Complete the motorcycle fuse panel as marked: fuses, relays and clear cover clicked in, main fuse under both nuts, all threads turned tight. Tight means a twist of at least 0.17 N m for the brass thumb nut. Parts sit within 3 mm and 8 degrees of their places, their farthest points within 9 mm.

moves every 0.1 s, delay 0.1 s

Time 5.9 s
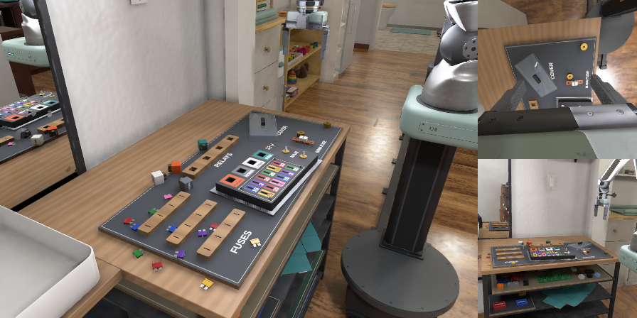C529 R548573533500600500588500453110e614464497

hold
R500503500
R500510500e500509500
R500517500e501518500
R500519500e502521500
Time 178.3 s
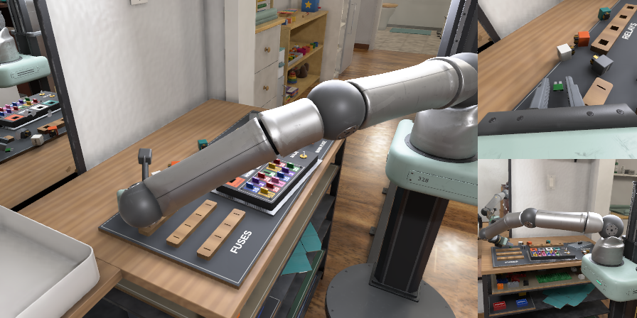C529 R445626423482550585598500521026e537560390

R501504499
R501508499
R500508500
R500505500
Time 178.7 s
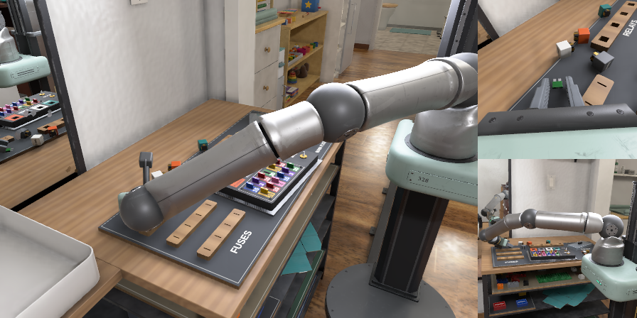C529 R446628423482550585598500521026e537562391

R500502500
hold
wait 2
R500502500500500500473
hold
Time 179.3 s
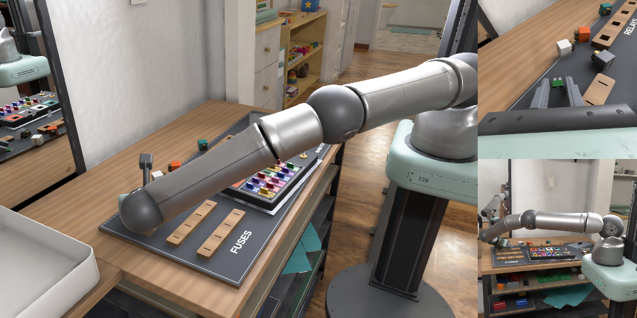C529 R446628423482550585598500521026e537563391

hold
hold
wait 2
R500495501495501501500
R501487501490502503500
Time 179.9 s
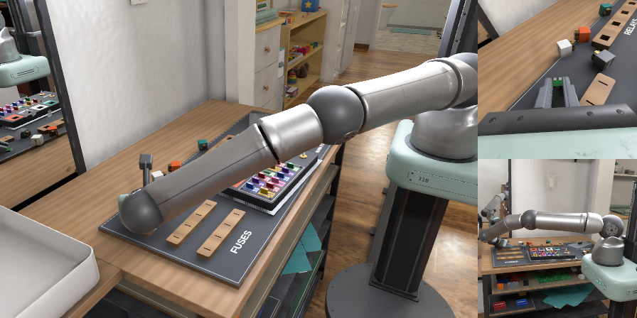C529 R446628423482550585598501521017e537560391

R505477502486502505500
R510472503484503506500
R517471504483504506500
R523474507483504506500
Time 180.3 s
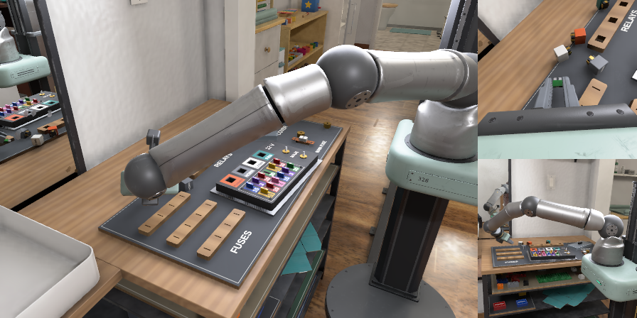C529 R450617424480568570598514514017e542535390

R529479509483504506500
R533486511483504505500
R535493511483505504500
R536497511482506504500
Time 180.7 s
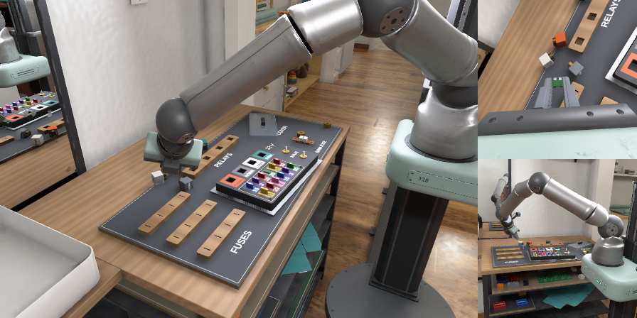C529 R462610428477581554597525504017e552510396

R535498511482506503500
R535499512483505503500
R535500512483505503500
R535500511482506502500
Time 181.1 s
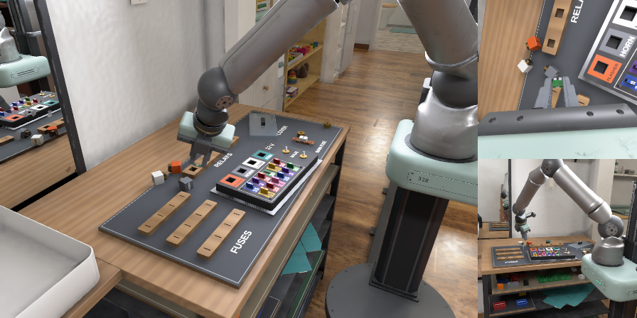C529 R478609433475591533595530489017e560494409

R534501512482506501500
R534501511482506501500
R534500511483506501500
R533499511483506501500
